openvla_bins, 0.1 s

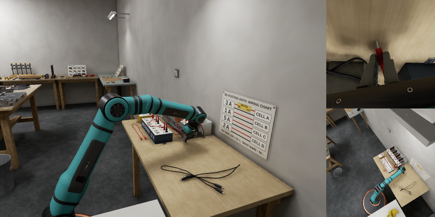R 153 212 1365, -30 77 56, -73 18 -66, 11. Camera 619, 1 -96 -28

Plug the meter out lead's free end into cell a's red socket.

128 128 128 128 128 128 0
